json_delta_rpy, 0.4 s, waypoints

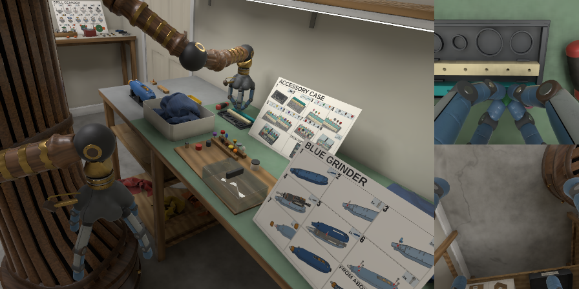R 503 -303 57, 0 0 -100, 0 100 0, 195, tips 0 -110 179, 109 0 179, 0 109 179, -109 0 179. L 553 728 48, 1 -2 -100, -99 -16 -1, 11, tips 0 15 178, 15 0 178, 0 -15 179, -15 0 179. Base. Camera 903 -734 663, -26 83 -50, 94 34 7

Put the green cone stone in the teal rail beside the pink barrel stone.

{"right": {"position": {"x": 0.0, "y": 0.1, "z": 0.1}, "rotation": {"roll": 0.0, "pitch": -0.1, "yaw": 0.0}}, "left": {"position": {"x": 0.0, "y": -0.1, "z": 0.1}, "rotation": {"roll": 0.2, "pitch": 0.3, "yaw": -0.5}, "grip": 0.08, "thumb": {"thumb_x": 0.0, "thumb_y": 2.8, "thumb_z": -0.3}, "index": {"index_x": 2.4, "index_y": 0.0, "index_z": -0.3}, "middle": {"middle_x": 0.1, "middle_y": -2.8, "middle_z": -0.5}, "ring": {"ring_x": -2.8, "ring_y": 0.0, "ring_z": -0.4}}, "base": {"forward": -0.2, "left": 0.2, "turn_left": -0.1}}
